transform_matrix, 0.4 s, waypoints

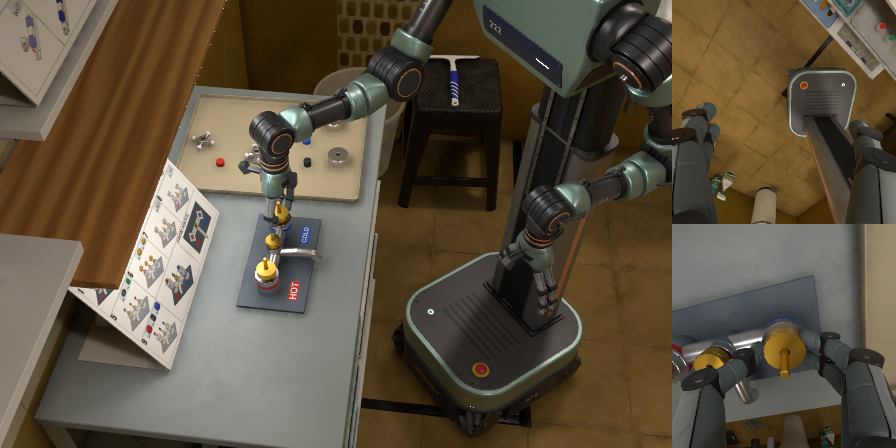R 593 -170 931, 0 0 -100, -77 -64 0, 32, tips 0 -25 145, 12 23 146, -12 24 146. L 243 249 896, -1 -2 -100, -7 -100 2, 126, tips 0 75 145, 12 -74 147, -12 -74 147. Base. Camera 1101 874 2244, -34 -55 -76, -84 54 -1
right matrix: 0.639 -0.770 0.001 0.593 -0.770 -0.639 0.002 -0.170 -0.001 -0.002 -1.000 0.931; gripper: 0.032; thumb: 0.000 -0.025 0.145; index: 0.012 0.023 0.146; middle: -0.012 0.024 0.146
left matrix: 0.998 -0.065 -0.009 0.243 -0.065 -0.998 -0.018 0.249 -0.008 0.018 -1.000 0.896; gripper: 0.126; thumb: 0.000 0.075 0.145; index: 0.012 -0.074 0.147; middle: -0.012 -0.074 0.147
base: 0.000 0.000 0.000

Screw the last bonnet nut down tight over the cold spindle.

right matrix: 0.669 -0.743 0.000 0.592 -0.743 -0.669 0.003 -0.170 -0.002 -0.002 -1.000 0.931; gripper: 0.031; thumb: 0.000 -0.026 0.145; index: 0.012 0.024 0.146; middle: -0.012 0.025 0.146
left matrix: 0.998 -0.061 -0.007 0.243 -0.061 -0.998 -0.010 0.249 -0.006 0.011 -1.000 0.896
base: 0.001 0.001 0.000
